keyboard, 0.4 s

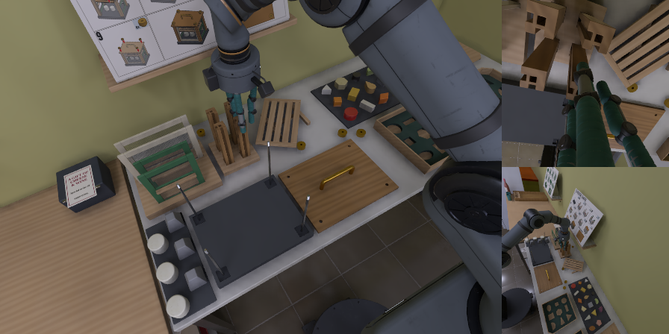R -63 515 496, -2 100 2, 7 -2 100, 29. Base. Camera 670, -7 82 56, 100 9 0

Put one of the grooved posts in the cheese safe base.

> d2 r24 s3 e2 x29
